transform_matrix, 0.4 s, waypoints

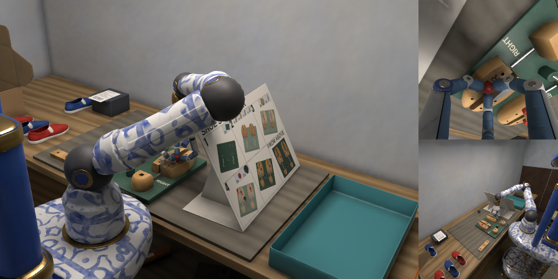R 436 41 81, 0 14 -99, -24 96 13, 16, tips 0 -16 132, 15 8 132, -13 7 132. Base. Camera -516 -695 754, 75 49 -45, 56 -83 3
matrix: -0.970 -0.243 0.004 0.436 -0.240 0.961 0.139 0.041 -0.038 0.134 -0.990 0.081; gripper: 0.016; thumb: 0.000 -0.016 0.132; index: 0.015 0.008 0.132; middle: -0.013 0.007 0.132
base: 0.000 0.000 0.000

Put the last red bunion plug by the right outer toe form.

matrix: -0.970 -0.242 0.005 0.437 -0.239 0.961 0.139 0.042 -0.038 0.133 -0.990 0.072; gripper: 0.001; thumb: 0.000 -0.014 0.131; index: 0.011 0.006 0.129; middle: -0.009 0.005 0.130
